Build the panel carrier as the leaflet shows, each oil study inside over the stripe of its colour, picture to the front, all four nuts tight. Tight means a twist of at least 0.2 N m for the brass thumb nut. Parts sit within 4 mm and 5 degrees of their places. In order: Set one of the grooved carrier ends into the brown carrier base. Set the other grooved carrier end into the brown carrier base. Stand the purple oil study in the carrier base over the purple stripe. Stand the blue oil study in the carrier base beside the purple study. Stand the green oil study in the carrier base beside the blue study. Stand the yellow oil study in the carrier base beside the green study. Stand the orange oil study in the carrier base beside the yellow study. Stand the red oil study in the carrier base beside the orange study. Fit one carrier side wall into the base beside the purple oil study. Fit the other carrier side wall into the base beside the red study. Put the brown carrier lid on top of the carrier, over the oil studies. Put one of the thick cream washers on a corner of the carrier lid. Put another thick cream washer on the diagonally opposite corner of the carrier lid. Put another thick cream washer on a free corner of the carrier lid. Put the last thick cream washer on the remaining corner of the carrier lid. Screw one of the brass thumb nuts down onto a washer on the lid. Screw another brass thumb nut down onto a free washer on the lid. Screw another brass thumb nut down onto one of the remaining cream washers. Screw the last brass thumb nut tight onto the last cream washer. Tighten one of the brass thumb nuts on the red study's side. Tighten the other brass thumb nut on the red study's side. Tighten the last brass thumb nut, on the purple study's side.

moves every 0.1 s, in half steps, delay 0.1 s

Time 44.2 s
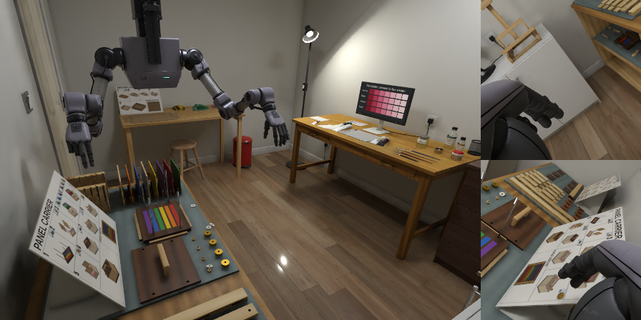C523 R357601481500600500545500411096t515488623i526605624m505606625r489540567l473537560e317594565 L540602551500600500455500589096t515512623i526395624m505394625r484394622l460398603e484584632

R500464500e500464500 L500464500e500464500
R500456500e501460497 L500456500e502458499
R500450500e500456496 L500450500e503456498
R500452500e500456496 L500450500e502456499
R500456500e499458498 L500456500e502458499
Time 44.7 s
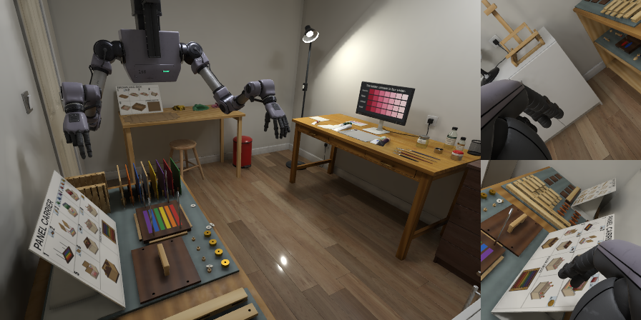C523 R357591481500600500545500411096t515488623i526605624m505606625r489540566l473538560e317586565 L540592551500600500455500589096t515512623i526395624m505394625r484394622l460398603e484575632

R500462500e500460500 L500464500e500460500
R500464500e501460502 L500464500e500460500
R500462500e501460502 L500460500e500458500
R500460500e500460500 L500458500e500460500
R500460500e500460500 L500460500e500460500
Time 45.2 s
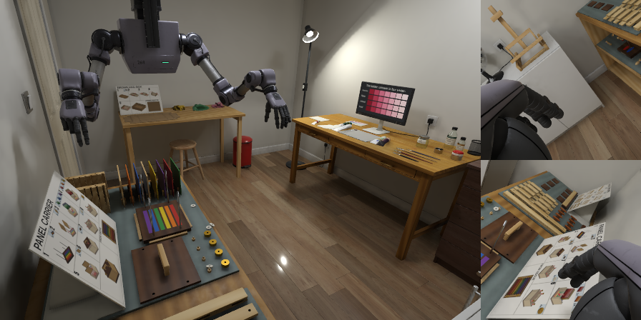C523 R357578481500600500545500411096t515488623i526605624m505606625r489540566l473538560e317572565 L540579551500600500455500589096t515512623i526395624m505394625r484394622l460398603e484562632

R500458500e500458500 L500460500e500458500
R500458500e500458500 L500460500e500458500
R500460500e500460500 L500460500e500460500
R500460500e500460500 L500458500e500460500
R500460500e500460500 L500458500e500460500
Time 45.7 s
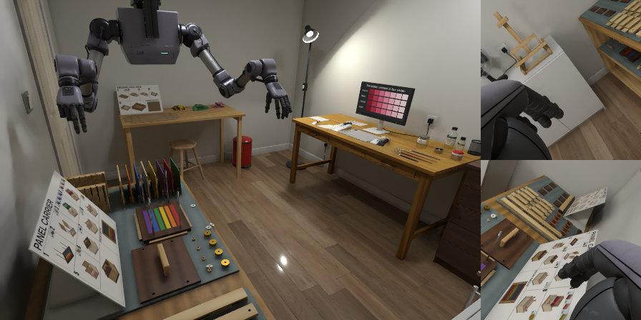C523 R357568481500600500545500411096t515488623i526605624m505606625r489540566l473538560e317563565 L540569551500600500455500589096t515512623i526395624m505394625r484394622l460398603e484552632

R500462500e500460500 L500464500e500460500
R500470500e500462504 L500472500e497462502
R500482500e499474507 L500482500e497474502
hold
hold
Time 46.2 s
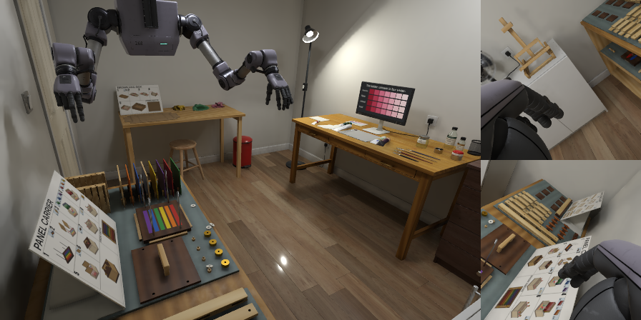C523 R357559481500600500545500411096t515488623i526605624m505606625r489540566l473538560e317553566 L540560551500600500455500589096t515512623i526395624m505394625r484394622l460398603e484542632

hold
hold
hold
hold
B503503497
B509508492
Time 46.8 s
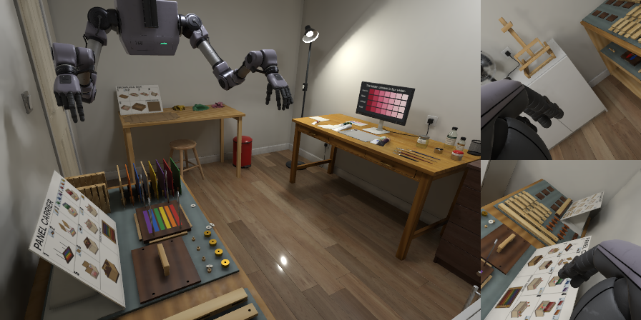C523 R357559481500600500545500411096t515488623i526605624m505606625r489540566l473538560e317553566 L540560551500600500455500589096t515512623i526395624m505394625r484394622l460398603e484542632

B515514488
B520519483
B524523479
B530528475
B534532472
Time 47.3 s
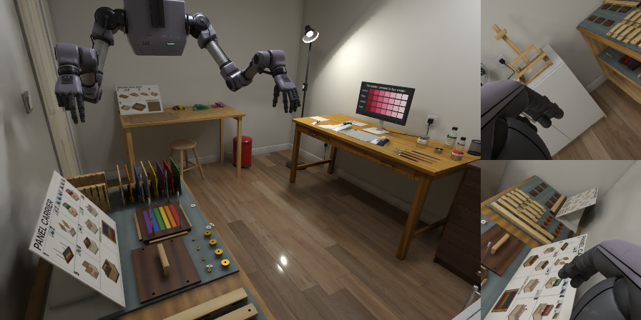C523 R361559477500600500538500408096t515488623i526605624m505606625r489540566l473538560e327553564 L548560534500600500462500592096t515512623i526395624m505394625r484394622l460398603e499542618

B538536467
B541538465
B545541462
B549544460
B550545458
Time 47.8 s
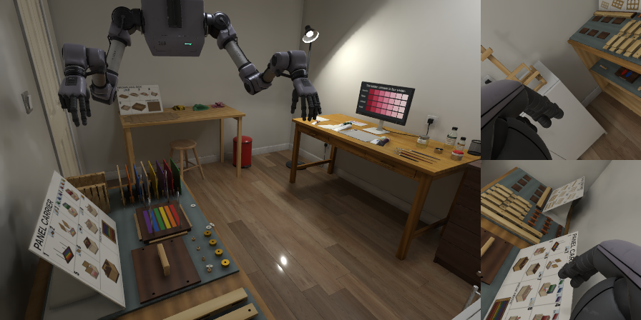C523 R369559469500600500525500403096t515488623i526605624m505606625r489540566l473538560e348553559 L563560498500600500475500597096t515512623i526395624m505394625r484394622l460398603e525542589

B551546457
B552547456
B552547457
B552547457
B552547456
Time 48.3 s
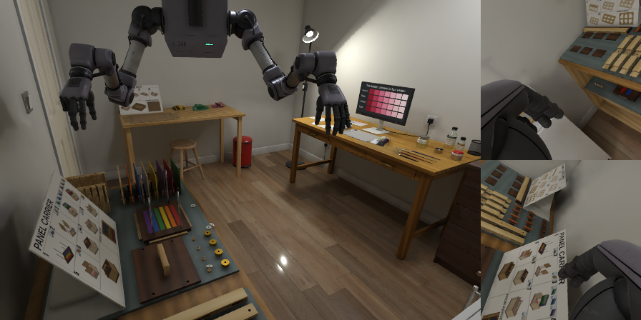C523 R377559457500600500509500400096t515488623i526605624m505606625r489540566l473538560e371553550 L572560454500600500491500600096t515512623i526395624m505394625r484394622l460398603e551542550

B549544459
B547543460
B544540463
B541538465
B538535468
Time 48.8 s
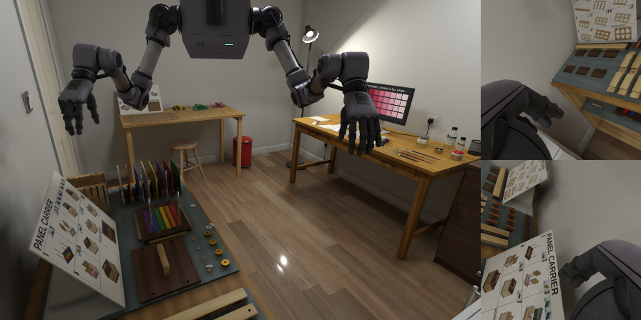C523 R382559445500600500494500400096t515488623i526605624m505606625r489540566l473538560e390553538 L575560413500600500506500600096t515512623i526395624m505394625r484394622l460398603e568542511

B533530472
B530527475
B524523479
B519518484
B513513488
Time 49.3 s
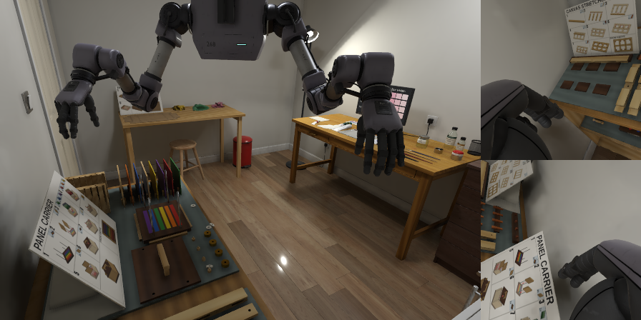C523 R384559438500600500485500401096t515488623i526605624m505606625r489540566l473538560e399553531 L573560390500600500515500599096t515512623i526395624m505394625r484394622l460398603e574542490

B508508493
hold
hold
hold
hold
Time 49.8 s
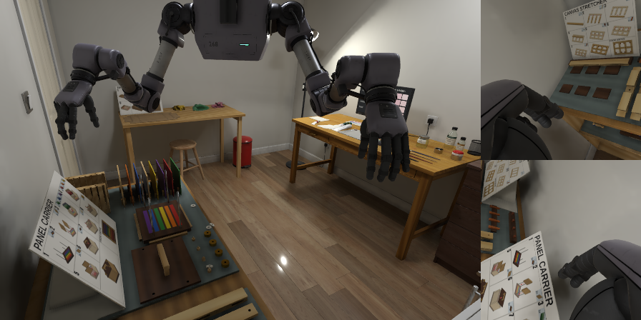C523 R384559437500600500483500401096t515488623i526605624m505606625r489540566l473538560e402553529 L573560386500600500517500599096t515512623i526395624m505394625r484394622l460398603e576542484

hold
R485514518500516500500t500503501i500497501m500497500
R470528537500536500500t500507501i499493501m500493500
R459542555500550500500t500510501i499490501m500490500
R453548563500560500500t500511501i499490500m500489500
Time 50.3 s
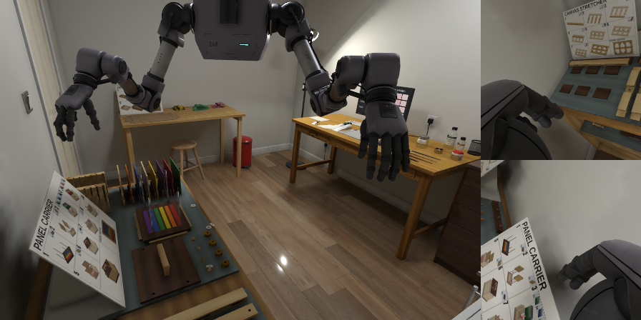C523 R380563443500600500466500406093t515493624i525600626m505602625r489540566l473538560e401554534 L573560386500600500516500599096t515512623i526395624m505394625r484394622l460398603e576542484

R447552569500566500500t500510500i499490500m500489500
R445552570501566502500t500510500i499490500m500489500
R445554570501566502500t500511500i499490500m500489500
R447554569500564500500t500511500i499490500m500489500
R447554569500564500500t500511500i499489500m500489500
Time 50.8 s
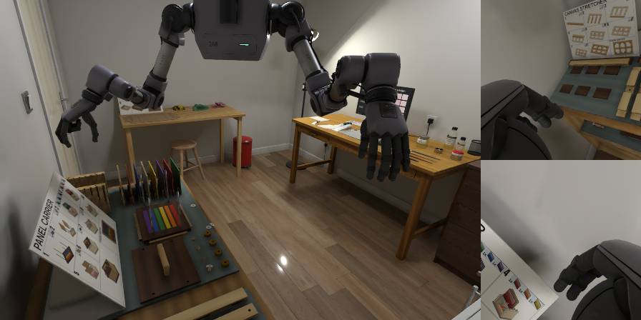C523 R364579463501600500414500448057t515510625i524582626m505583625r489540566l473538560e399554554 L573560385500600500516500599096t515512623i526395624m505394625r484394622l460398603e576542484

R446552567501566502500t500510500i499490500m500490500
R446552567501566502500t500508500i500495500m500495500
R445552570500566500500t500503500i500497500m500496500
R445552570502566499500t500499500i500498500m500499500
R447552569503566501500t500503499i500496499m500496499r500500499l500500499
